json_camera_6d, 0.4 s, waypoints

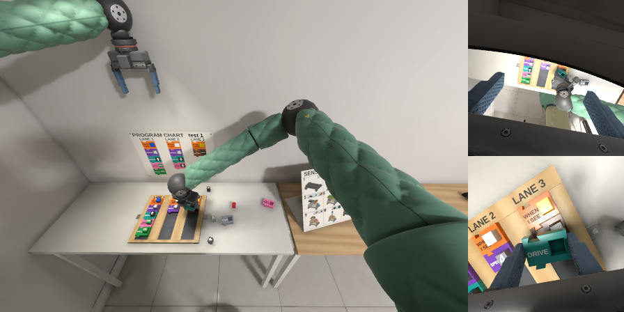R -218 240 780, -1 62 79, 95 24 -18, 57. L -345 -246 581, 0 78 63, 100 0 0, 110. Camera 753, 0 -77 -63
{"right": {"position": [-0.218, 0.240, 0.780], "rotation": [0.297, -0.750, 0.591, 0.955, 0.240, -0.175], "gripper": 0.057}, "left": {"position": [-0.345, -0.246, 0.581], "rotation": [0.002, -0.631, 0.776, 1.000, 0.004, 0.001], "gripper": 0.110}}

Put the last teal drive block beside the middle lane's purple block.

{"right": {"position": [-0.306, 0.261, 0.761], "rotation": [0.047, -0.781, 0.623, 0.995, 0.090, 0.037], "gripper": 0.047}, "left": {"position": [-0.345, -0.246, 0.581], "rotation": [0.002, -0.632, 0.775, 1.000, 0.005, 0.002], "gripper": 0.110}}
